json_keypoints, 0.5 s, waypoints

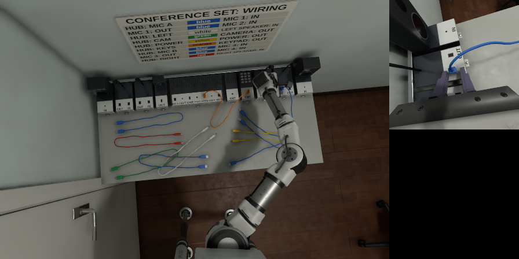R 871 -285 50, 11 -57 -82, -99 -13 -4, 28. Base. Camera 489 109 1319, 13 1 -99, 4 -100 0
{"arm": {"points": [858.1, -216.6, 148.3, 895.0, -281.7, 51.4, 847.4, -288.1, 49.5]}, "base": [0.0, 0.0, 0.000]}

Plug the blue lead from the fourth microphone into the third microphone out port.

{"arm": {"points": [829.7, -189.2, 223.3, 864.7, -247.9, 121.8, 817.2, -254.4, 120.5]}, "base": [0.2, -0.1, 0.000]}
